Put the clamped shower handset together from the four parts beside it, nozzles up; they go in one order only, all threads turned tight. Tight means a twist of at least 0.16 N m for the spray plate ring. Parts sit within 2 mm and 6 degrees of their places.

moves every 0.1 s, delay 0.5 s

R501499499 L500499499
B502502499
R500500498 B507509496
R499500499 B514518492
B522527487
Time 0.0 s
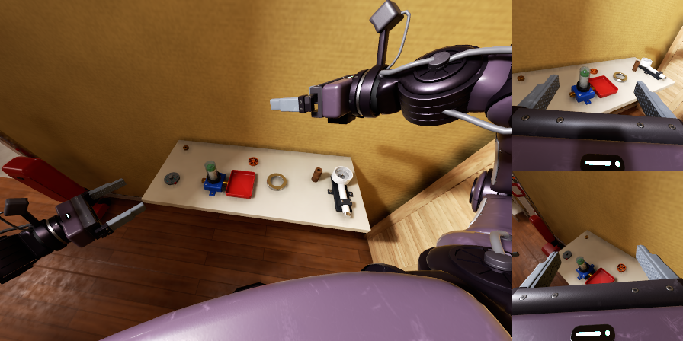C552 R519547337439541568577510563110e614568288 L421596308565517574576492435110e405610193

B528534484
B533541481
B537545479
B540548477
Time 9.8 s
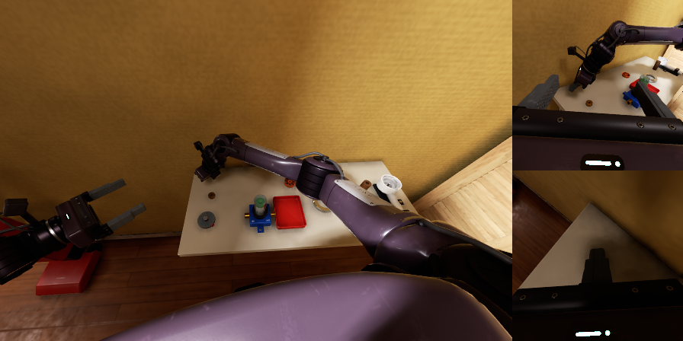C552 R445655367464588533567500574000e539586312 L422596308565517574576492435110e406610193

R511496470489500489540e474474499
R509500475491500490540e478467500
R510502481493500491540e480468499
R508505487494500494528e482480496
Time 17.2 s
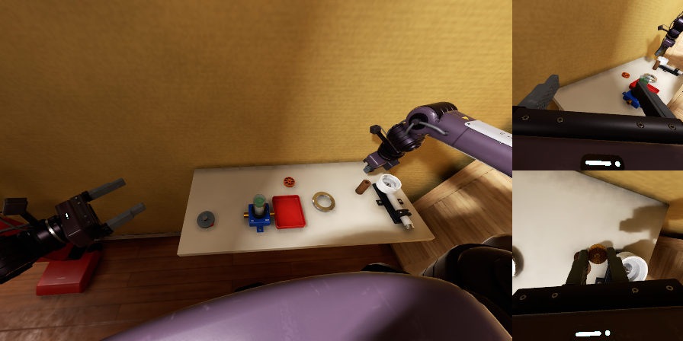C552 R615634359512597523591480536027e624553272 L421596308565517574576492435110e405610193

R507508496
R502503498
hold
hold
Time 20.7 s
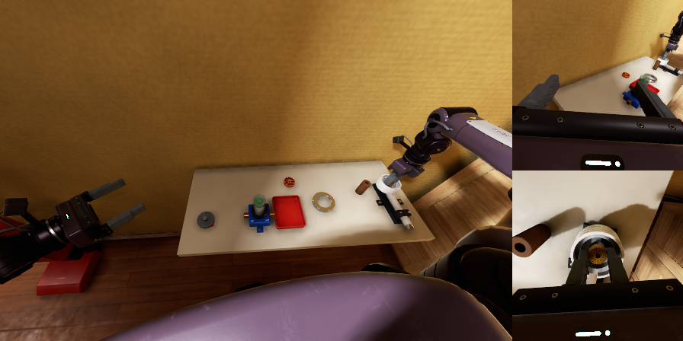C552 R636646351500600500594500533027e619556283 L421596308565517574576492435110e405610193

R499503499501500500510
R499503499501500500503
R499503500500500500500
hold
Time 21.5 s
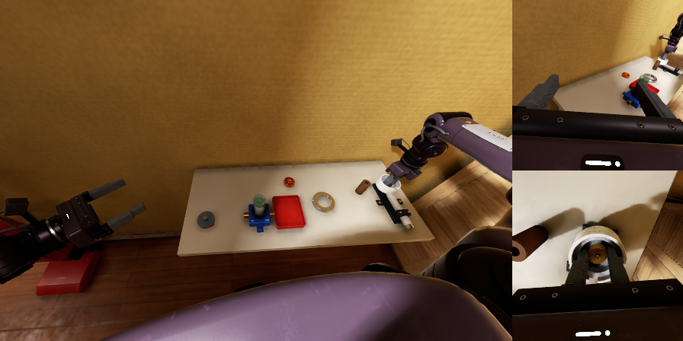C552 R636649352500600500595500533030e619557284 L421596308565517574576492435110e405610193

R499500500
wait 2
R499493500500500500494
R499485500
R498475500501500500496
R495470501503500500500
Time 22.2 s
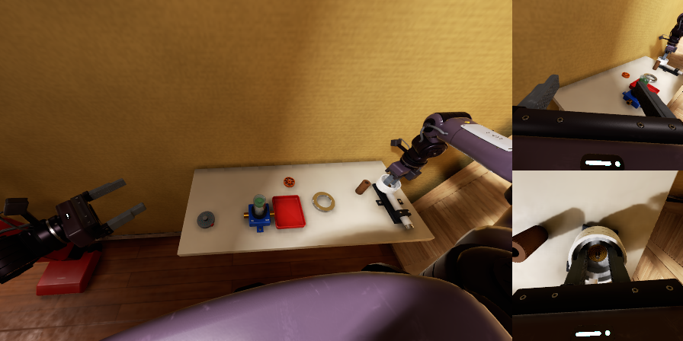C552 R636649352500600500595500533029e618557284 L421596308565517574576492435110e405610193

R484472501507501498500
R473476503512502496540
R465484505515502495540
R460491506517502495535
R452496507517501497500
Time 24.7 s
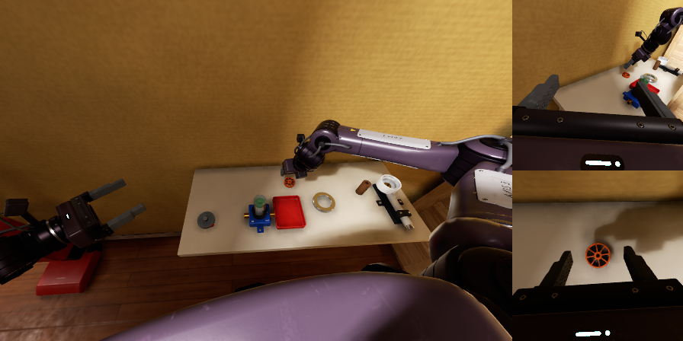C552 R536645362495591541599500514074e605562301 L421596308565517574576492435110e406610193

hold
R502500499
hold
hold
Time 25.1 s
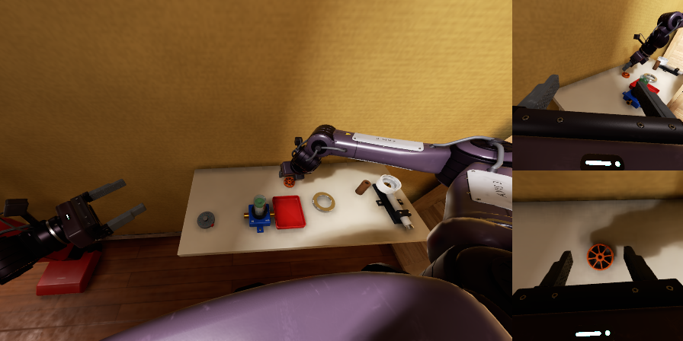C552 R536647363495591542599500513074e604563302 L421596308565517574576492435110e405610193

hold
R501505499500500500492
R502511499
R502515499
R501516499
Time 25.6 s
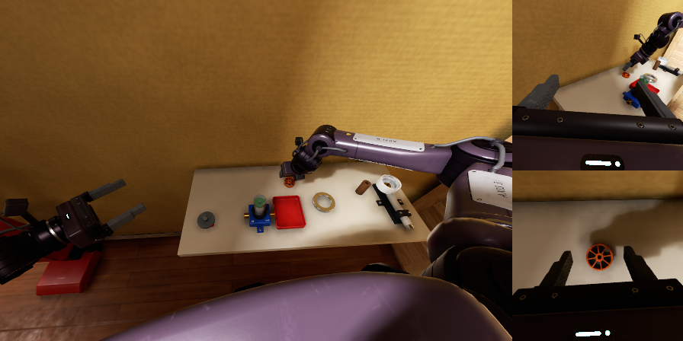C552 R536647363495591542599500513074e604563301 L421596308565517574576492435110e405610193

R500515498
R500511498
R501507499
R501503499
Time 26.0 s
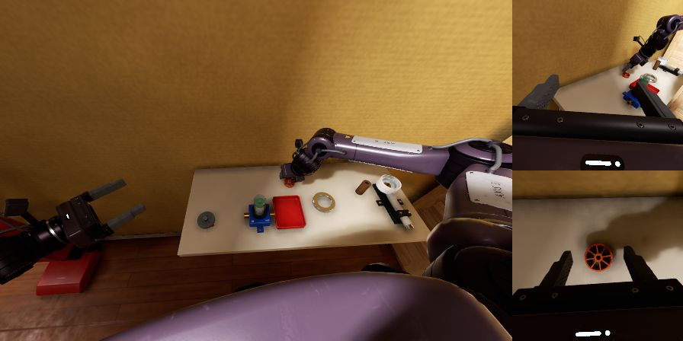C552 R536651363495591542599500513074e604564301 L421596308565517574576492435110e405610193

R500501499
hold
hold
R501499499500500501460
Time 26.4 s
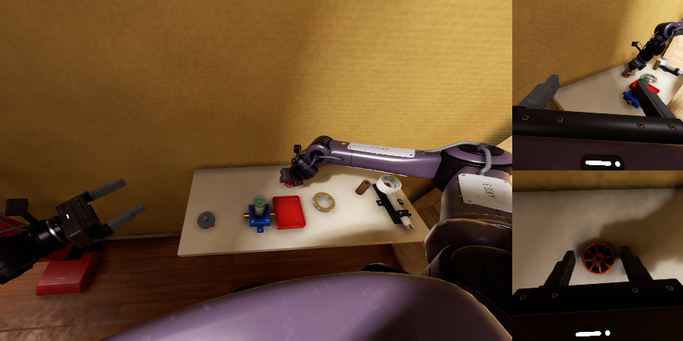C552 R536657362495591541599500513066e603566302 L421596308565517574576492435110e405610193

R501499499500500501460
R501499499500500500460
hold
R500499500501500500460
R500500500501500500460
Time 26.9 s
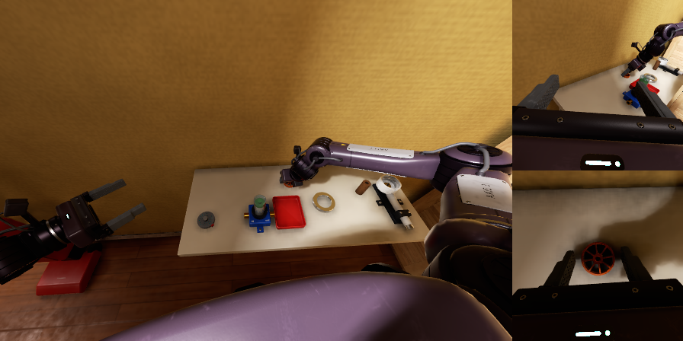C552 R536658363495591542599500513066e603567302 L421596308565517574576492435110e405610193

R500500499500500500490
R500500498500500500490
R500500499500500500490
R501500499
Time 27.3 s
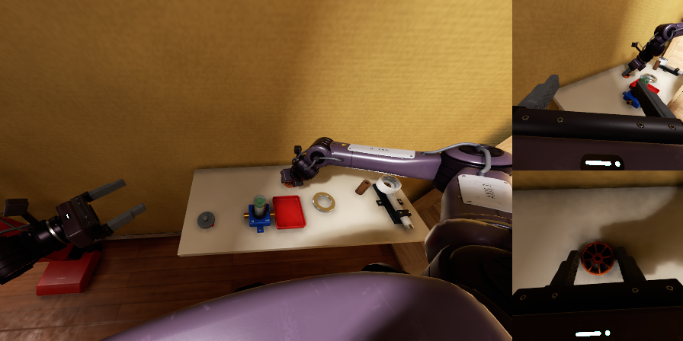C552 R537658363494591541599500513048e603566301 L421596308565517574576492435110e405610193

hold
hold
hold
R502493499
R507485498500502500500
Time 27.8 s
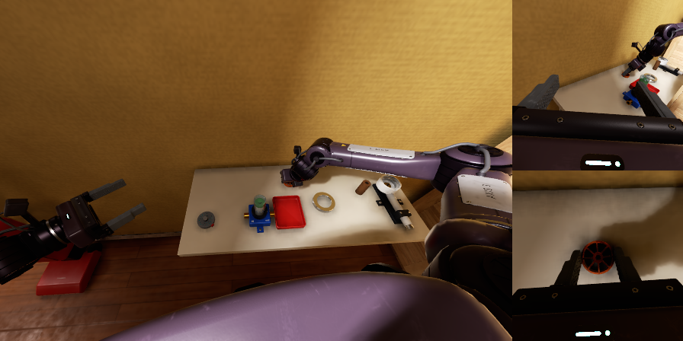C552 R536658363494591542599500513047e603567301 L421596308565517574576492435110e405610193

R521479498500506500500
R536478496500509500500
R546480494500510500500
R551482494500511500500
R553484494500511500500
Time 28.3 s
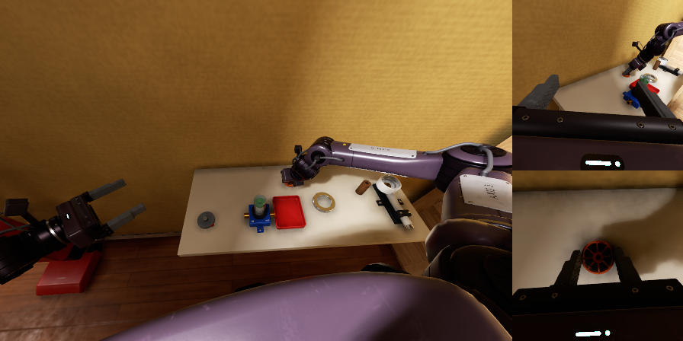C552 R537656362495591542599500513047e604566301 L421596308565517574576492435110e405610193

R553484495500511500500
R553485494500512500500
R553485494500512500500
R553486494500511500500
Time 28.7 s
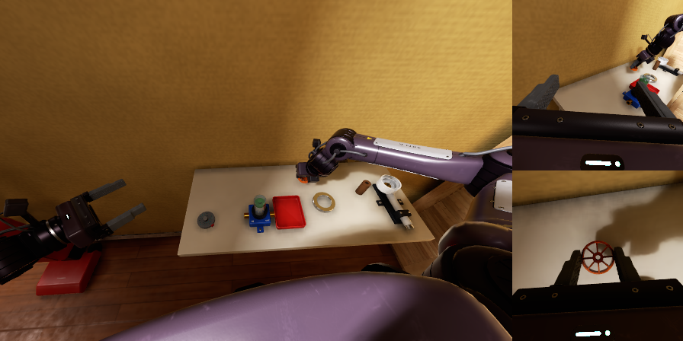C552 R553647361500591542600500500047e612562293 L421596308565517574576492435110e405610193

R553486494500511500500
R553485494500512499500
R553485493500512499500
R553485494500511500500e506496479
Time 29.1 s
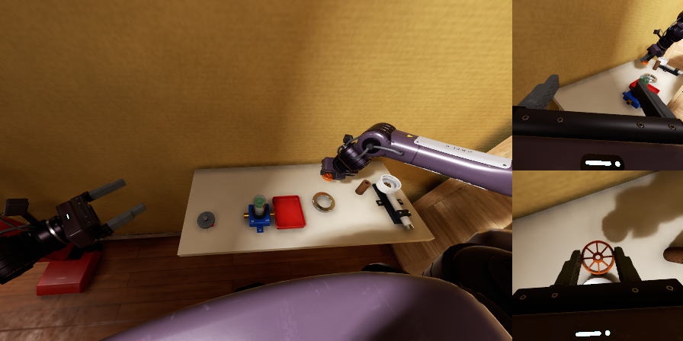C552 R577640359507591542598500482047e621556280 L421596308565517574576492435110e405610193

R553487493500511500500e505498482
R553492493500512500500e503499485
R552498493500512500500e502500490
R545510494500511499500
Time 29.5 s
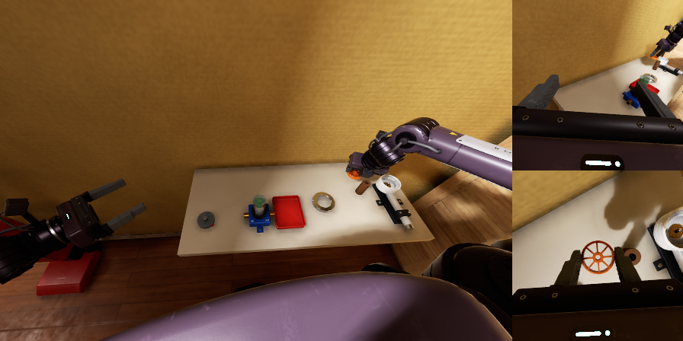C552 R600634356515591540594500465047e625552268 L421596308565517574576492435110e405610193

R535521495500509499500
R519523497500506499500
R506518499501504500500
R500509499
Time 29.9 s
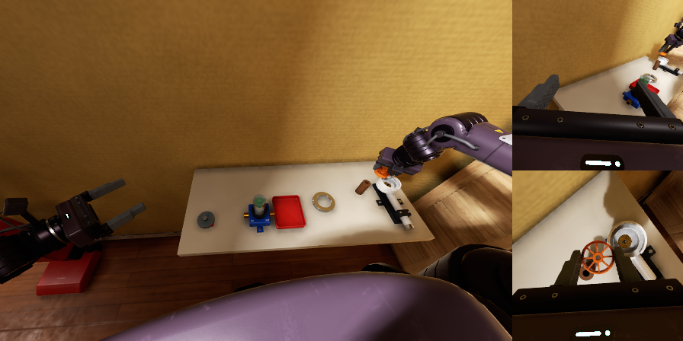C552 R624630354521591537586501449047e627551259 L421596308565517574576492435110e405610193

R499501498
hold
hold
hold
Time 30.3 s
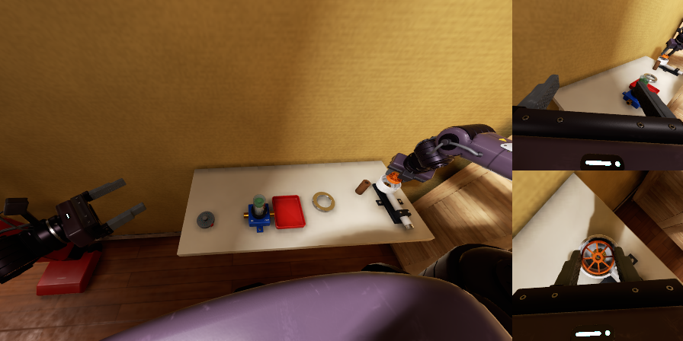C552 R636638353526591533579500439047e627551259 L421596308565517574576492435110e405610193

hold
hold
R498499499
hold
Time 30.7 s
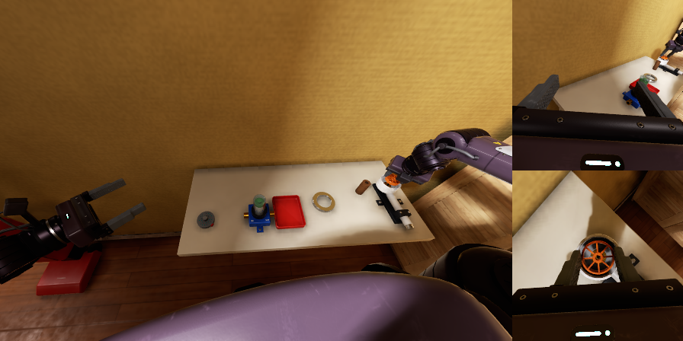C552 R637640352526591534579500438047e627551259 L421596308565517574576492435110e405610193

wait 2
R500500499
R500502498
R500504498
R499505498
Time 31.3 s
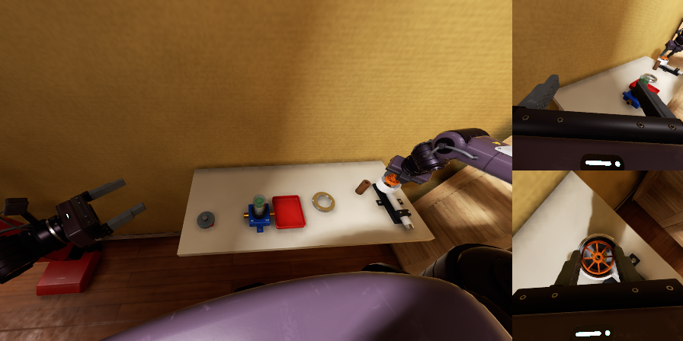C552 R636640353526591534579500438047e627551259 L421596308565517574576492435110e405610193

R499504499
R499502499500500500510
R499500499500500500506
hold
hold
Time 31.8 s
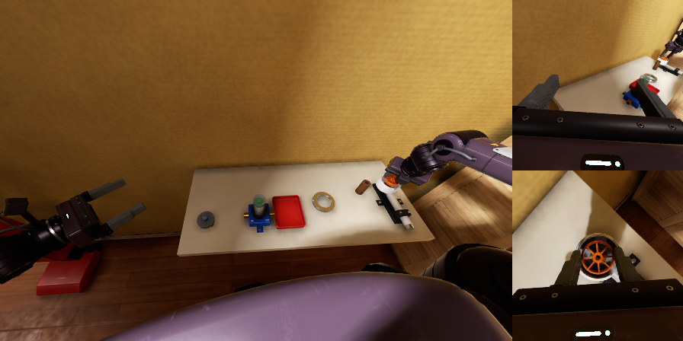C552 R637641352526591534579500438047e627551260 L421596308565517574576492435110e405610193

hold
hold
hold
hold
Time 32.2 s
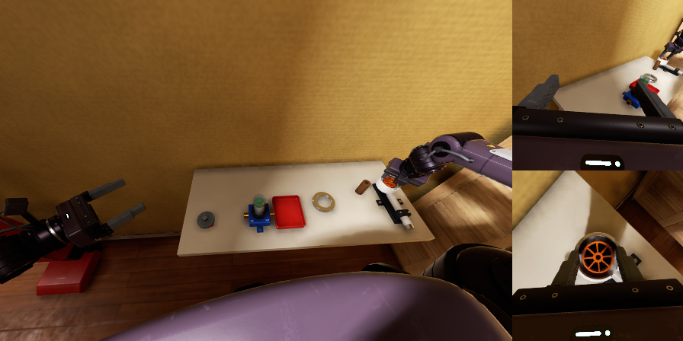C552 R636643352526591533579500438057e627551260 L421596308565517574576492435110e405610193

R497492500500499500500
R493485501500498500500
R479483505500496500500
R463484509500493500517
R453487512500492499500
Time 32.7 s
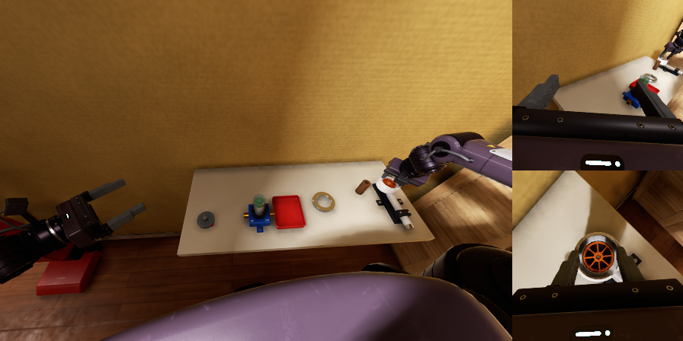C552 R636643352526591533579500438053e627551260 L421596308565517574576492435110e405610193

R449491513500492499500
R447495511500491500500
R446497509500491501500
R447497507500491500500
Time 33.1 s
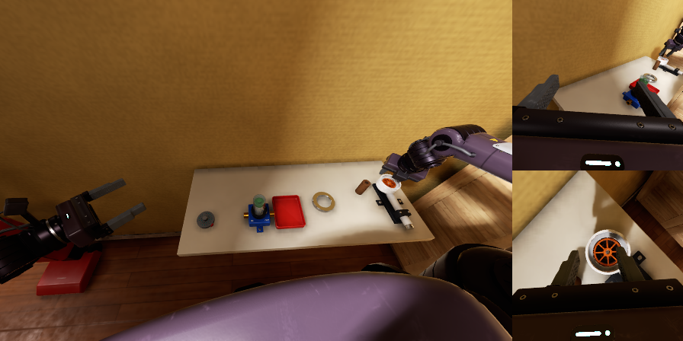C552 R630637354524591535582501442053e627551260 L421596308565517574576492435110e405610193

R446497507500491500500
R446498505500491500500
R446498503500491500500e486503529
R446498501500491500500e485501529
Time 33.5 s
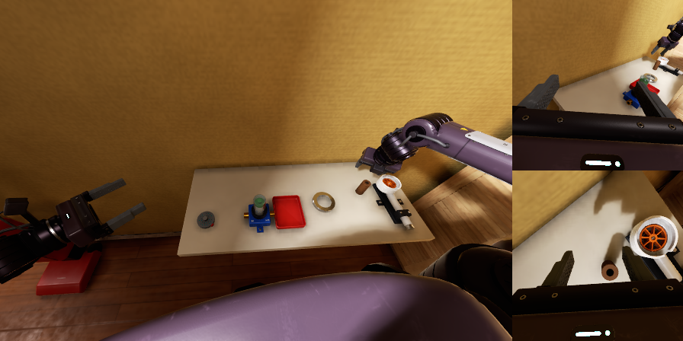C552 R608634360520591538589500454070e625552267 L421596308565517574576492435110e405610193

R446497500500491500500
R446499497500491500500
R446498496500491500500
R446498495500490500500
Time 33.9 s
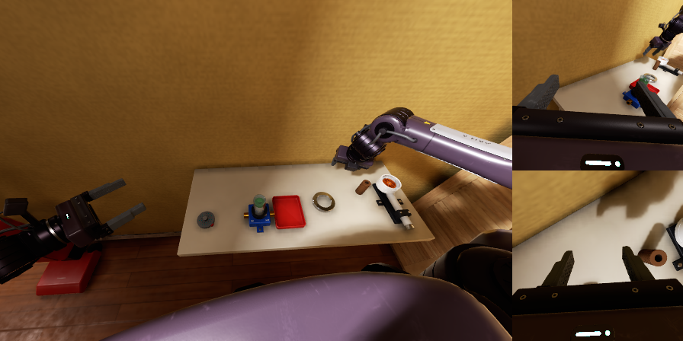C552 R584633363514591540594500466070e621555278 L421596308565517574576492435110e405610193

R446498493500490501500
R446498490500491501500e473502527
R447498489500491500500e470497528
R447498487500490500500e466488527
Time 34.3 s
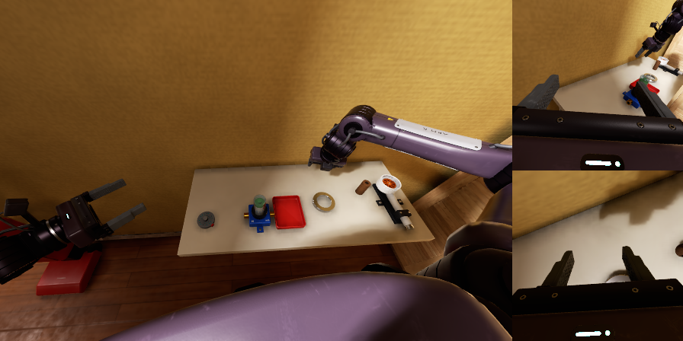C552 R560633363509591541598500480070e614556290 L421596308565517574576492435110e405610193

R448498485500490500500e464480526
R449497483500491500500e461481524
R450497482500491500500e459485522
R450498480500491500500e458486517
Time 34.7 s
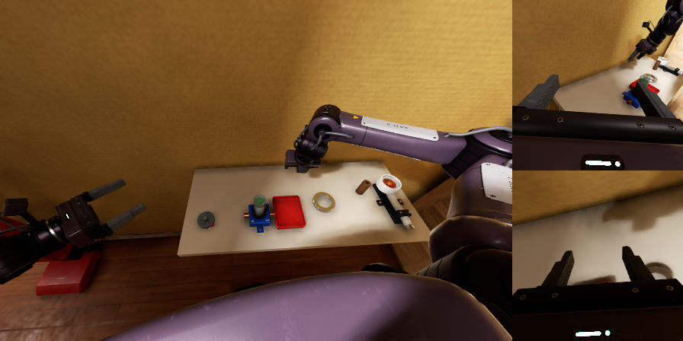C552 R536632359502591542600500494070e604558302 L421596308565517574576492435110e405610193

R450498479500491501500e457486515 Le498500502
R452498477500491501500e458486511
R453497476500491500500
R454499473499490500500
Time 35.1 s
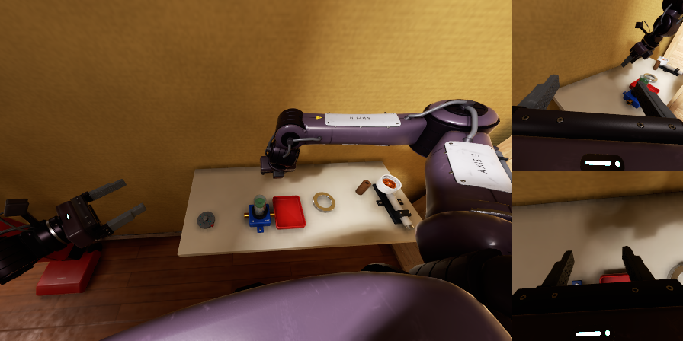C552 R513632353497591542600500508070e589551314 L421596308565517574576492435110e406610193

R453498472500491501500e455489502
R455500471500491500500e453487499
R456501470500491500500
R458506469500491501500
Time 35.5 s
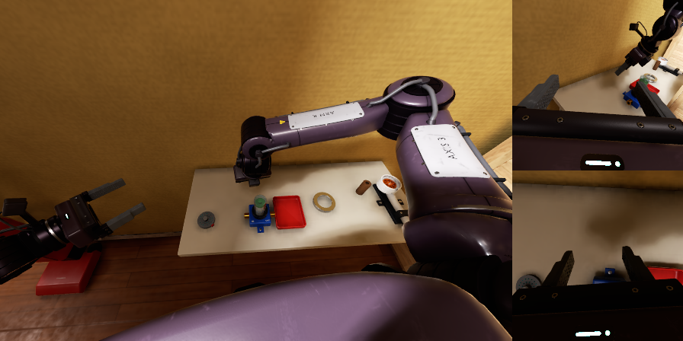C552 R492631344491590542598500522070e570544320 L421596308565517574576492435110e406610193

R460512470500491501500
R467522474500492500500
R476529480500493500500
R487526488500494501500
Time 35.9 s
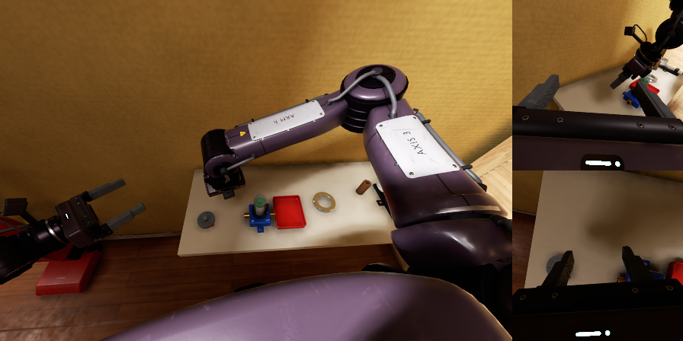C552 R471631332486591539593499536070e550541322 L421596308565517574576492435110e406610193

R496518495
R501509499
R502502500500499500500
hold
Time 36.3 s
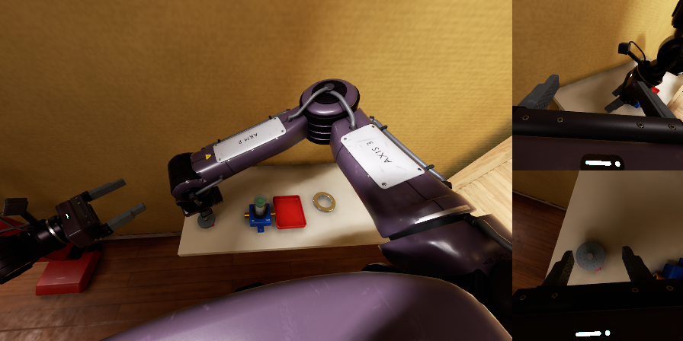C552 R454639320481591537588499547070e533546319 L422596308565517574576492435110e406610193

R501499499
hold
hold
R502500499
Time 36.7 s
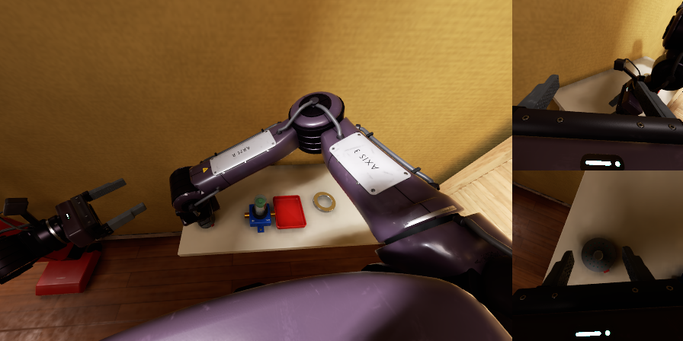C552 R452646318479591536586500551070e529551318 L422596308565517574576492435110e406610193

R503500499
R503499499
R502499499
hold
hold
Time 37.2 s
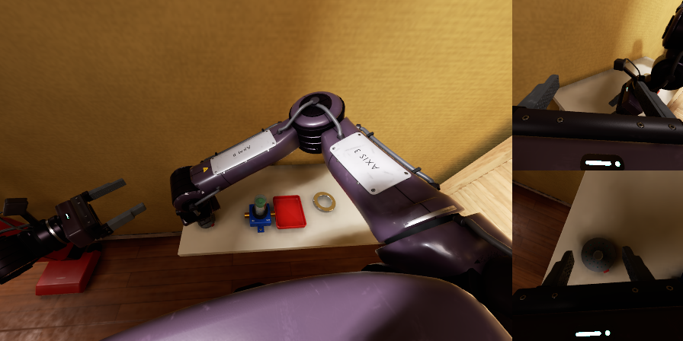C552 R452645318479591536586500551070e529551318 L422596308565517574576492435110e406610193

R500505499500500500466
R500511499
R500515499
R500516500
R500514500
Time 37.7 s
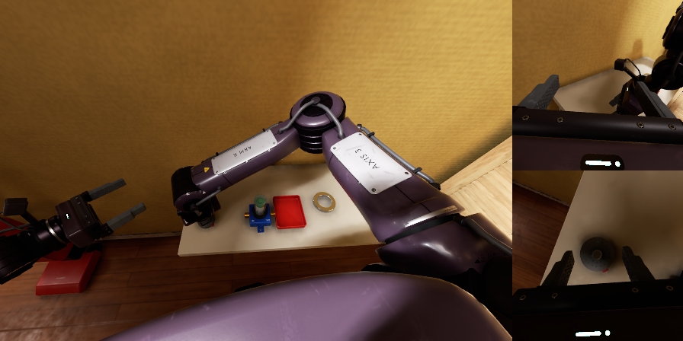C552 R453646318479591536586500551070e530551319 L422596308565517574576492435110e406610193

R501511499
R501507499
R501503499
R501501499
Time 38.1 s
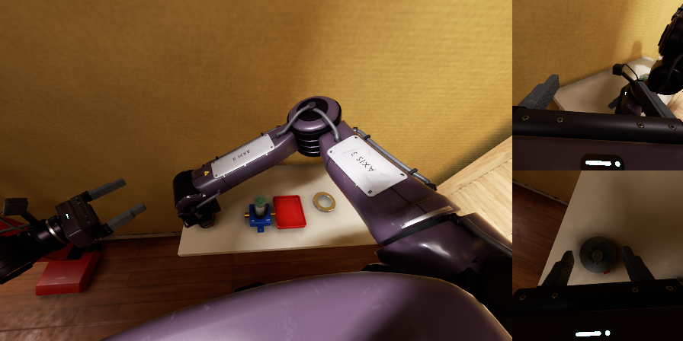C552 R452650318479591536586500551070e529553318 L422596308565517574576492435110e406610193

hold
hold
R501499499500500501464
hold
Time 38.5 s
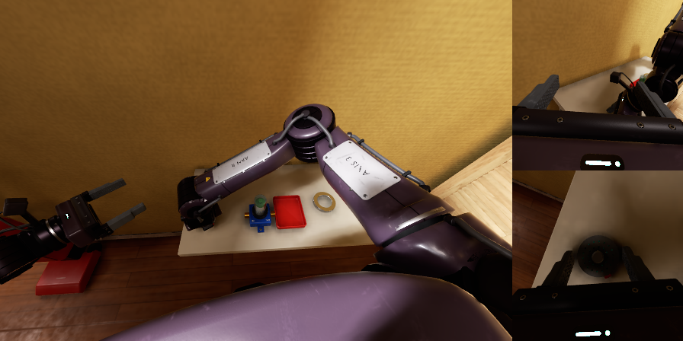C552 R452655318479591536586500551066e528557318 L422596308565517574576492435110e406610193

R502499500
hold
hold
hold
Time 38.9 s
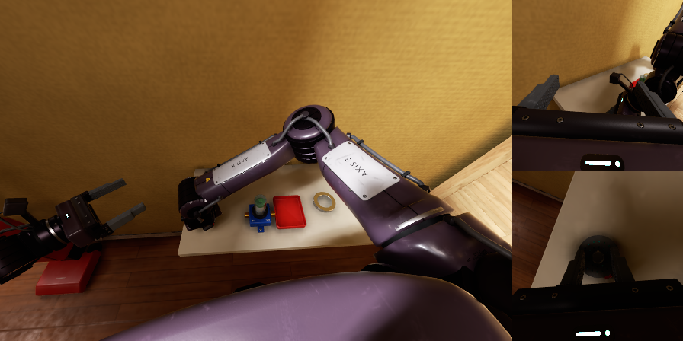C552 R452656318479591536586500551036e528557318 L422596308565517574576492435110e406610193

R501491499500501500500e498493500
R502482500
R508470504500503500500
R516461510500505500500
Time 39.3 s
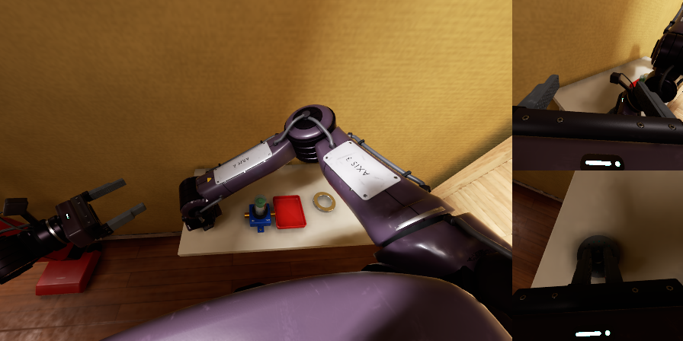C552 R452656318478591536586500551016e528557318 L422596308565517574576492435110e406610193

R527462519500506499500
R536470525500507499500
R542480528500507500500
R545488529500506500500
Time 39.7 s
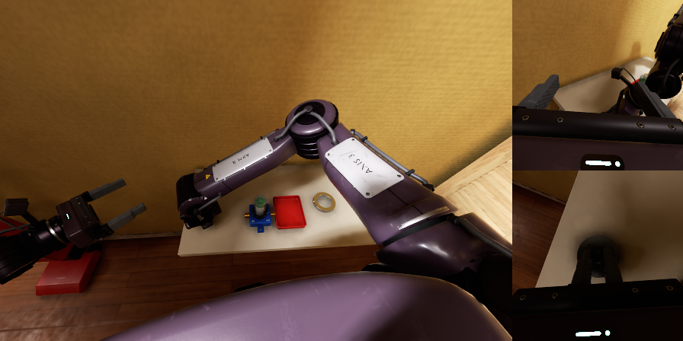C552 R452651318479591536587500550016e528554318 L422596308565517574576492435110e406610193

R547494528500506500500e544491501
R548497527500506500500
R549497526501506500500
R550498524500507500500
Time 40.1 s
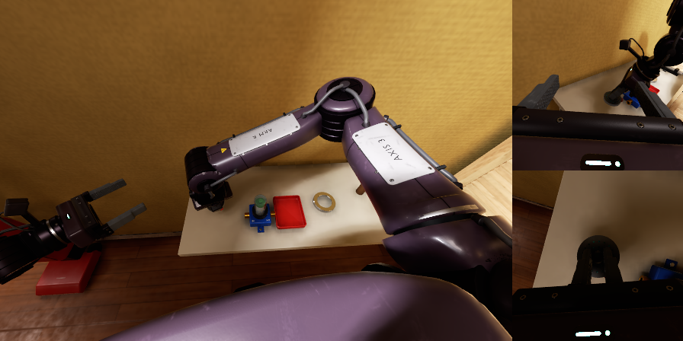C552 R465636328482591538591500541016e540545321 L422596308565516574576492435110e406610193

R551498523500507500500
R551499522500507500500
R552499520500507500500e541498484
R553498518500506499500
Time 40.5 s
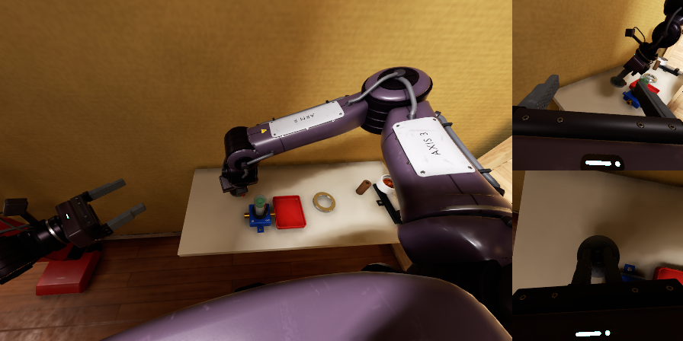C552 R485634340486591540594500533016e560542321 L421596308565516574576492435110e406610193

R553498516500506499500
R554499514500507500500
R554498513501507500500
R554498511501507500500e532503473
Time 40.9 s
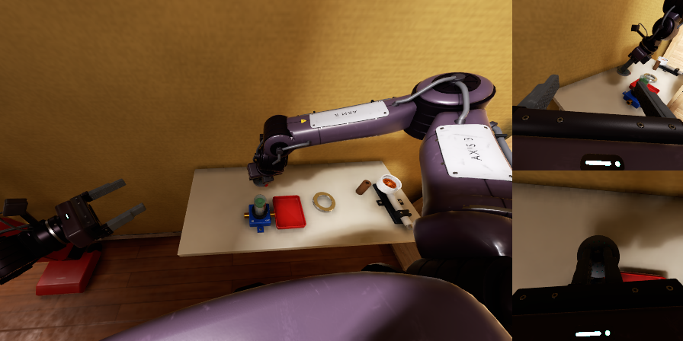C552 R507633351490591541597500523016e580542317 L421596308565517574576492435110e406610193

R555498509500507500500e529502472
R555498507500507500500
R555498505500507500500
R555499503500507499500
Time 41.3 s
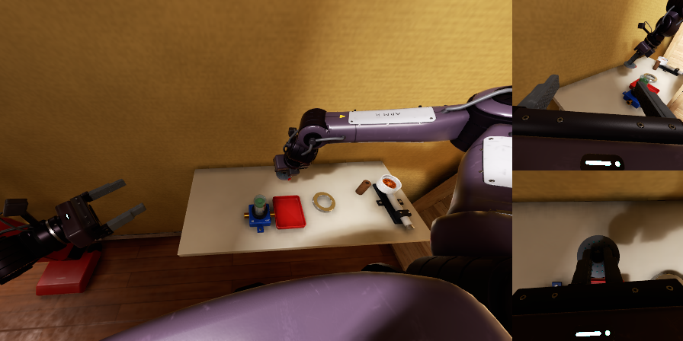C552 R530633358494591541599500513016e598542307 L421596308565517574576492435110e406610193

R555498501500507499500
R555498500500507500500
R555498498501506500500
R555498496501506500500
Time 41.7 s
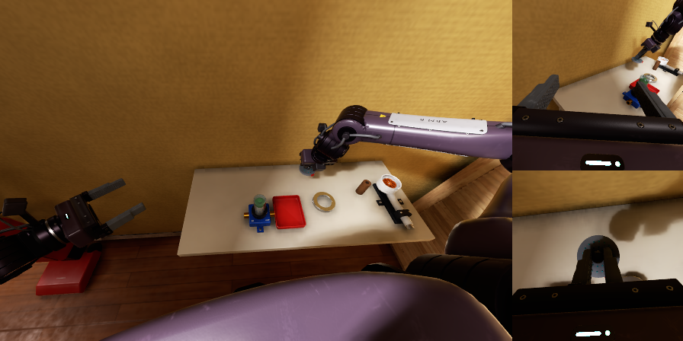C552 R554632362499591542600500503016e612544294 L421596308565517574576492435110e405610193

R554498494500507500500
R554498492500507499500
R554498491500507499500
R554499489500506500500
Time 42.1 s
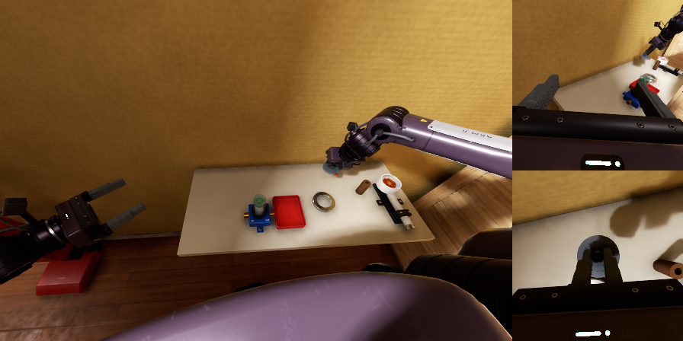C552 R578632363503591542600500492016e621549280 L421596308565517574576492435110e405610193

R553500488500506500500e503512476
R552502487500507500500
R549507486500506500500
R544512486500505499500
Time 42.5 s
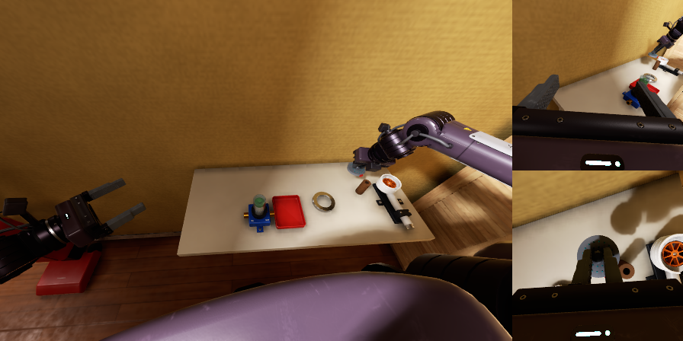C552 R602631360507591542598500483016e626554266 L421596308565517574576492435110e405610193

R528513491501504499500
R512513495
R502508497500501500500
hold
